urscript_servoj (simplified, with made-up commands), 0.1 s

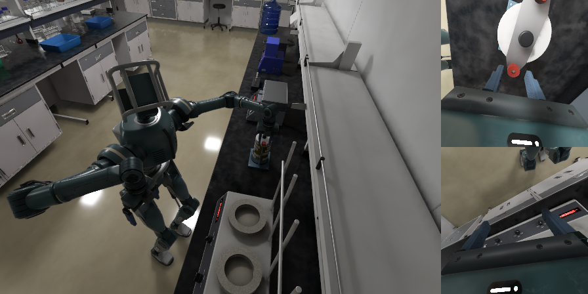R joints 6 114 27 126 -50 100 -136, 274 -314 343, 0 0 -100, 0 100 0, 110. L joints 87 60 -72 85 87 -105 -45, 497 387 217, 1 0 -100, 93 35 1, 46. Torso joints 425. Base. Camera 690 -592 1070, -31 66 -69, 89 46 4
right: servoj([0.1081, 1.9914, 0.4740, 2.2012, -0.8787, 1.7442, -2.3664])
right: rq_move(0)
left: servoj([1.5202, 1.0421, -1.2594, 1.4762, 1.5138, -1.8291, -0.7861])
left: rq_move(149)
set_torso([0.425])
set_base([0.000, 0.000, 0.0000])

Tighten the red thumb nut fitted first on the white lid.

left: servoj([1.4978, 1.0414, -1.2438, 1.4791, 1.5017, -1.8264, -0.4023])
set_base([0.000, 0.000, -0.0001])
